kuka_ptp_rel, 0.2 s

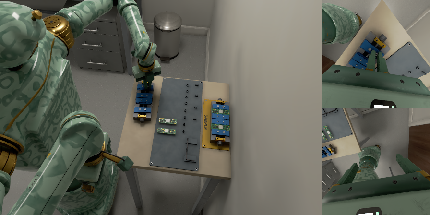R joints 136 54 -96 125 -99 120 -148, 348 -212 1155, 0 0 -100, 0 -100 0, 110. L joints 98 67 -106 128 107 -92 -150, 379 284 900, 1 0 -100, 86 51 0, 7. Torso joints 308. Base. Camera 525 -419 1804, -6 55 -83, 99 13 1

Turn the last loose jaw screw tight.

R: PTP_REL {A1 0.01, A2 -0.01, A3 0.02, A4 0.03, A5 0.02, A6 0.00, A7 0.05}
L: PTP_REL {A1 -1.13, A2 0.08, A3 1.28, A4 0.09, A5 -0.01, A6 -0.76, A7 -13.05}
L: GRIP(0.0)
